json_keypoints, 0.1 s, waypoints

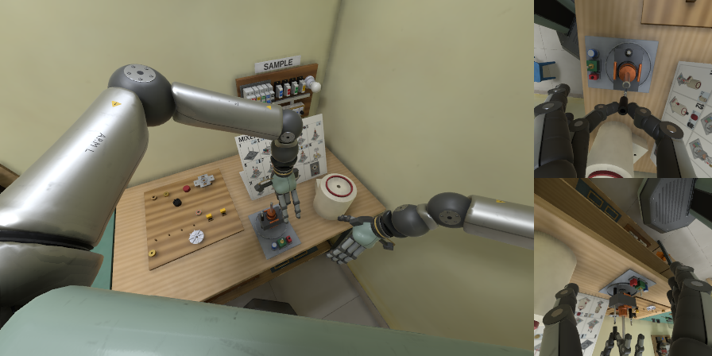R 400 -207 947, 11 46 -88, -97 25 1, 126, tips 0 -75 145, 23 74 147, 0 74 147, -23 74 146. L 496 -2 996, -6 -2 -100, 86 51 -7, 8, tips 0 14 144, 23 -81 144, 0 -12 146, -23 -81 144. Base. Head 7 51. Camera 131 7 1569, 62 7 -78, 11 -99 0
{"right": {"points": [385.9, -262.5, 1052.6, 470.3, -225.6, 946.5, 328.9, -188.9, 947.4], "thumb": [0.0, -75.5, 144.7], "index": [23.0, 73.9, 146.6], "middle": [0.0, 73.7, 146.6], "ring": [-23.0, 74.1, 146.3]}, "left": {"points": [503.4, 1.0, 1115.9, 507.9, 5.4, 995.3, 483.8, -9.0, 997.1], "thumb": [0.0, 13.8, 144.1], "index": [23.0, -80.9, 144.2], "middle": [0.0, -11.9, 145.9], "ring": [-23.0, -81.4, 144.0]}, "base": [0.0, 0.0, 0.000], "head": [0.115, 0.890]}

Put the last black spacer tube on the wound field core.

{"right": {"points": [386.4, -262.3, 1052.5, 470.6, -224.8, 946.5, 329.1, -188.6, 947.4], "thumb": [0.0, -75.9, 144.5], "index": [23.0, 74.4, 146.7], "middle": [0.0, 74.5, 146.3], "ring": [-23.0, 73.6, 146.2]}, "left": {"points": [504.1, 1.4, 1108.0, 506.4, 3.6, 987.6, 489.3, -6.7, 988.8], "thumb": [0.0, 5.7, 141.2], "index": [23.0, -80.5, 144.4], "middle": [0.0, 0.6, 140.9], "ring": [-23.0, -81.0, 144.1]}, "base": [0.1, 0.0, -0.001], "head": [0.111, 0.890]}
